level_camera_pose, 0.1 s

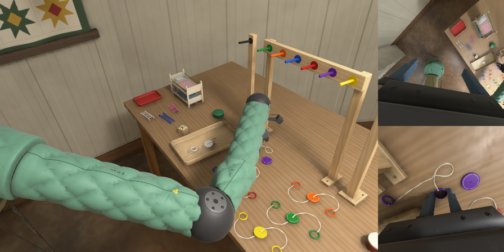R 190 767 813, 0 100 0, 28 0 -96, 29. L -489 175 1183, 0 100 0, 94 0 -35, 110. Camera 781, -6 61 79, 99 10 0
R548692453500600500528500404029 L378544546500600500594500465110

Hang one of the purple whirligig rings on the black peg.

R548691453500600500528500404000
